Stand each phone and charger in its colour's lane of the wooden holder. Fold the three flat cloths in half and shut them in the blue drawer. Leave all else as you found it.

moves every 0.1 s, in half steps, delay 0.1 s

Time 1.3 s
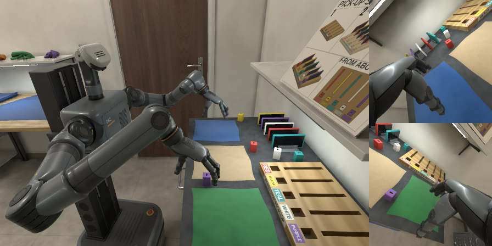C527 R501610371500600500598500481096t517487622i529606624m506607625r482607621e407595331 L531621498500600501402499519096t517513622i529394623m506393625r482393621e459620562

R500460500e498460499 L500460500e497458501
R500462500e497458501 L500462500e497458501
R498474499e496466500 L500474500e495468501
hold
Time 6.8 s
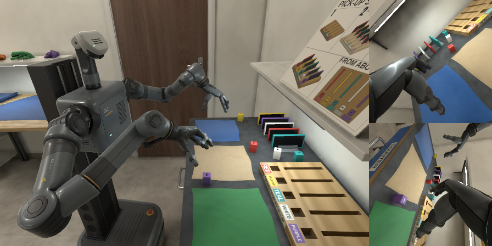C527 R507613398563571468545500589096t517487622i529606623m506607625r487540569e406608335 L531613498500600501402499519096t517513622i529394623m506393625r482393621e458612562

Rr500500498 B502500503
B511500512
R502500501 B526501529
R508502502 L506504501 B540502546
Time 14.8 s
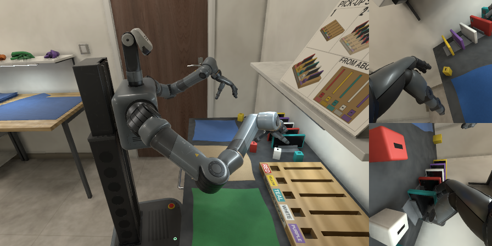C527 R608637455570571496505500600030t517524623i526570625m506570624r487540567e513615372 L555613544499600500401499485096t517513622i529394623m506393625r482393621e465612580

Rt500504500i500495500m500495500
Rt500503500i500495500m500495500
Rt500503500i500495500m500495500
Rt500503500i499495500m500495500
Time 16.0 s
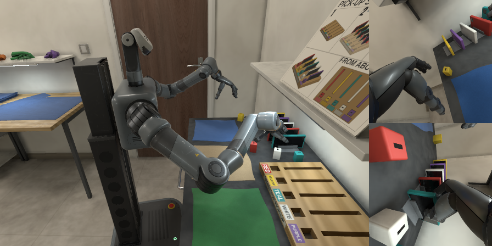C527 R609637455570571496505500600007t517533623i524556625m506556624r487540565e513615372 L555613544499600500401499485096t517513622i529394623m506393625r482393621e465612580

Rt504532486i499483493m500486492r500500497
Rt504531486r500500497
Rr500500497
Rr500500497
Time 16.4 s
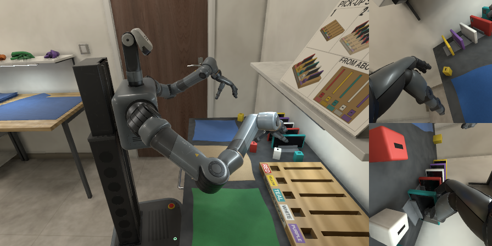C527 R608637455570571496505500600006t517534623i524556625m506556624r487540561e513615372 L555613544499600500401499485096t517513622i529394623m506393625r482393621e465612580

hold
Rr500501497
R498498499
hold
Rr500501499
hold
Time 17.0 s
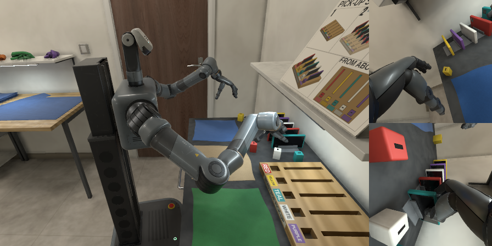C527 R608637455570571496505500600006t517534623i524556625m506556624r487542557e513615372 L555613544499600500401499485096t517513622i529394623m506393625r482393621e465612580

hold
R498490499
R498480499
R500466500
R499458497
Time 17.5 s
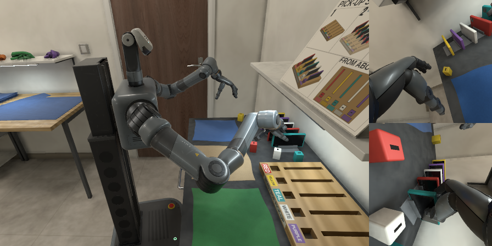C527 R608633455570571496505500600006t517534623i524556625m506556624r487542557e513614372 L555613544499600500401499485096t517513622i529394623m506393625r482393621e465612580

R498448492
R497446485
R495458460
R494476434501500498500
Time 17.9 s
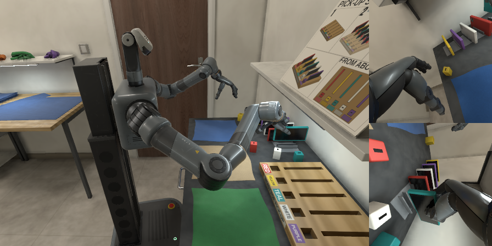C527 R608623451570571496505500600006t517534623i524557625m506556624r487542557e513609368 L555613544499600500401499485096t517513622i529394623m506393625r482393621e465612580

R492490417
R491498412
R492500414
R493500415
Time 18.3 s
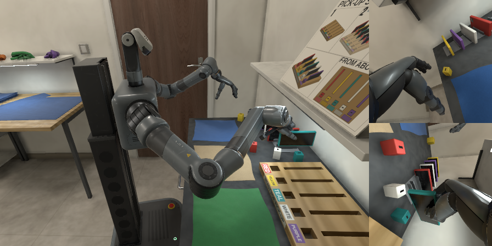C527 R606622432571570497505499600006t517534623i524557625m506556624r487542557e505606357 L555613544499600500401499485096t517513622i529394623m506393625r482393621e465612580

R492498414
R491498412t505530487i499482492r500501499
R493498413
R493500413
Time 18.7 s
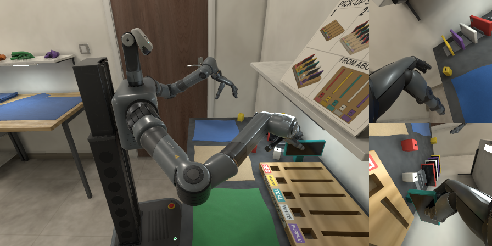C527 R605622414571571497505499600006t517534623i524557625m506556624r486543556e496601348 L555613544499600500401499485096t517513622i529394623m506393625r482393621e465612580

R492500417
R493500420
R493498424
R493500432
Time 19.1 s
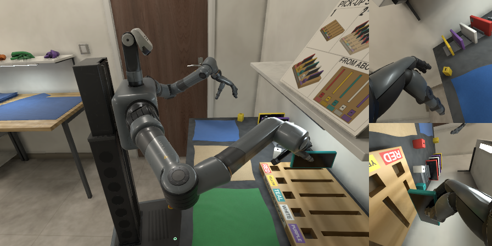C527 R603623396571571497505499600006t517534623i524557625m506556624r486543556e488598343 L555613544499600500401499485096t517513622i529394623m506393625r482393621e465612580

R495502437
R496506442
R496510447
R497514454
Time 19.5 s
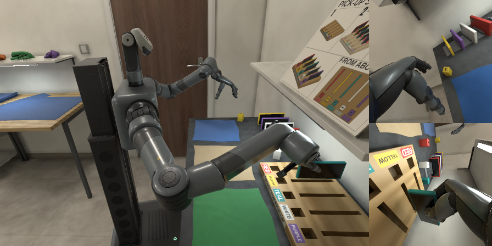C527 R603624385571571497505499600006t517534623i524557625m506556624r486543556e485597342 L555613544499600500401499485096t517513622i529394623m506393625r482393621e465612580

R498514464
R496516470
R498514476
R498512480
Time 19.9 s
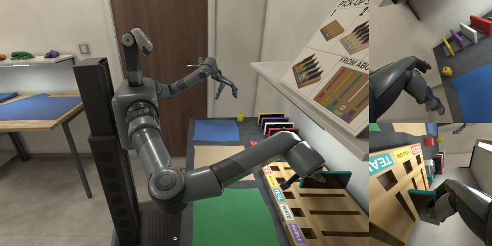C527 R602628377571571497505499600006t517534623i524557625m506556624r486543556e483599341 L555613544499600500401499485096t517513622i529394623m506393625r482393621e465612580

R499508486
R499504490
R499502495
hold
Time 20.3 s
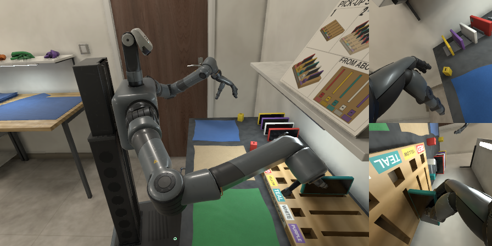C527 R602629374571571497505499600006t517534623i524557625m506556624r486543556e482600341 L555613544499600500401499485096t517513622i529394623m506393625r482393621e465612580

hold
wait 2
R500500500498498499500
hold
R497502501499498502500
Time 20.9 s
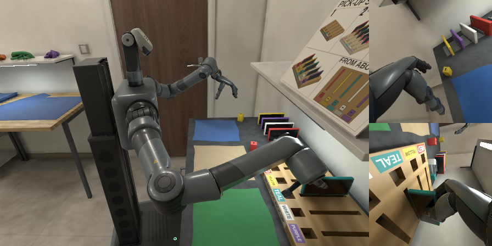C527 R602630374571571497504500600006t517534623i524557625m506556624r486543556e482600341 L555613544499600500401499485096t517513622i529394623m506393625r482393621e465612580

R497502501499496502500
hold
R498500499
R498500499498498499500
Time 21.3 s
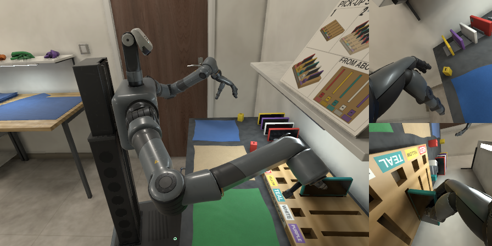C527 R602630374570571498502500600006t517534623i524557625m506556624r486543556e483600342 L555613544499600500401499485096t517513622i529394623m506393625r482393621e465612580

hold
R499498502500500500500
hold
hold
